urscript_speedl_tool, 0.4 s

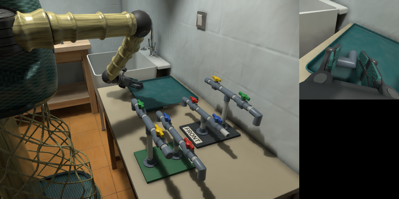R -99 618 1353, 72 47 51, 58 0 -82, 53. Base. Camera 653, -1 48 88, 100 2 0

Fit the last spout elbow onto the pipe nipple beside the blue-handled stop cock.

speedl(in_tool([0.145, 0.001, -0.078, 0.00, 0.00, 0.00]), a=5)
rq_move(156)
set_base([0.000, 0.000, 0.000])
